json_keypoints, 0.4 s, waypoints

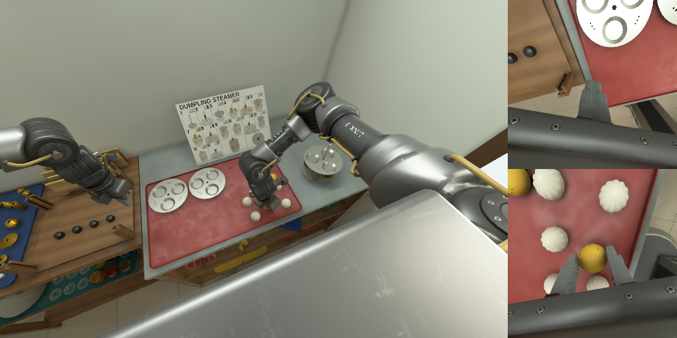R 395 -200 46, 8 -19 -98, -92 -38 0, 40. L 521 267 187, 0 0 -100, -50 -87 0, 0. Base. Head -22 54. Camera 118 -27 745, 54 -22 -81, -37 -93 0
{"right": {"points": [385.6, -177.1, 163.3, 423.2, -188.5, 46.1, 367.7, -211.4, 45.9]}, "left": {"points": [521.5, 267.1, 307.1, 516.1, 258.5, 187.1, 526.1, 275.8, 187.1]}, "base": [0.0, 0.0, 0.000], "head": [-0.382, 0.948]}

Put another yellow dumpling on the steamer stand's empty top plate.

{"right": {"points": [402.4, -216.0, 211.4, 436.2, -228.9, 93.9, 385.7, -248.5, 94.0]}, "left": {"points": [521.3, 267.2, 307.1, 515.7, 258.4, 187.2, 526.0, 276.1, 187.1]}, "base": [-0.2, -0.1, 0.000], "head": [-0.383, 0.948]}
